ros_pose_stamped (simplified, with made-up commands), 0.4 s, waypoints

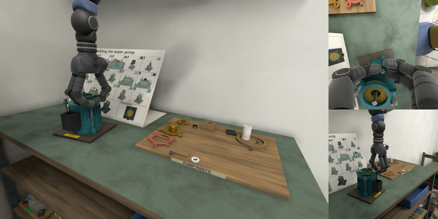R 636 -127 129, -1 0 -100, -93 36 1, 7, tips 0 -16 158, 15 11 158, -15 16 160. Base. Camera 141 -498 303, 93 20 -30, 22 -97 4
pose: {position: {x: 0.6356, y: -0.1273, z: 0.1290}, orientation: {x: 0.564, y: -0.826, z: -0.002, w: 0.004}}
gripper: {position: 0.0069}
thumb: {thumb_x: 0.0000, thumb_y: -0.0160, thumb_z: 0.1583}
index: {index_x: 0.0152, index_y: 0.0107, index_z: 0.1583}
middle: {middle_x: -0.0152, middle_y: 0.0160, middle_z: 0.1602}
base: {forward: 0.0000, left: 0.0000, turn_left: 0.000}

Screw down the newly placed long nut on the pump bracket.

pose: {position: {x: 0.6395, y: -0.1280, z: 0.1276}, orientation: {x: 0.693, y: -0.720, z: -0.002, w: 0.003}}
gripper: {position: 0.0000}
thumb: {thumb_x: 0.0000, thumb_y: -0.0100, thumb_z: 0.1584}
index: {index_x: 0.0152, index_y: 0.0082, index_z: 0.1604}
middle: {middle_x: -0.0152, middle_y: 0.0094, middle_z: 0.1602}
base: {forward: 0.0000, left: -0.0001, turn_left: 0.000}
